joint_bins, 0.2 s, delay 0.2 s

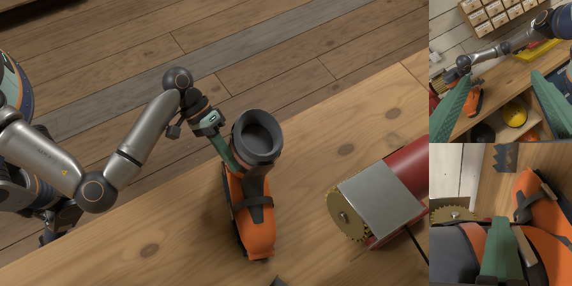R joints 59 63 -46 97 -161 111 171, 478 -560 215, 19 -80 -57, -17 54 -82, 0. L joints 57 28 -17 92 -48 90 -62, 388 82 391, -35 -93 -7, -87 35 -35, 80. Torso joints 381. Camera 140 -890 1130, 31 38 -87, 85 -53 7

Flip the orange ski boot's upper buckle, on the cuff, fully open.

132 128 122 126 130 127 103 1 128 128 128 127 128 128 128 255 128
